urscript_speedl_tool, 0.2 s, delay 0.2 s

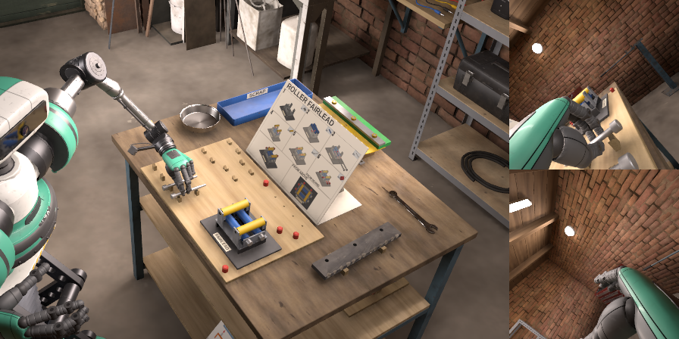R -253 843 634, 73 -12 68, 67 -11 -74, 96, tips 15 -12 123, 21 106 124, 4 106 125, -13 107 122, -28 104 102. L -116 1371 1438, 37 81 -45, -45 58 68, 5, tips 15 -37 124, 24 -57 125, 6 -57 126, -10 -40 58, -21 -40 52. Base. Camera 1417, 5 66 75, 100 -8 0

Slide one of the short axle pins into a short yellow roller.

speedl(in_tool([0.000, 0.000, 0.000, 0.00, 0.00, 0.00]), a=5) # right
rq_move(0) # right
set_thumb([0.000, 0.000, 0.000]) # right
set_index([0.000, 0.000, 0.000]) # right
set_middle([0.000, 0.000, 0.000]) # right
set_ring([0.000, 0.000, 0.000]) # right
set_little([0.000, 0.000, 0.000]) # right
speedl(in_tool([0.046, -0.220, -0.006, 0.00, 0.00, 0.00]), a=5) # left
rq_move(255) # left
set_thumb([0.000, 0.000, 0.000]) # left
set_index([0.000, 0.000, 0.000]) # left
set_middle([0.000, 0.000, 0.000]) # left
set_ring([0.000, 0.000, 0.000]) # left
set_little([0.000, 0.000, 0.000]) # left
set_base([0.000, 0.000, 0.00])
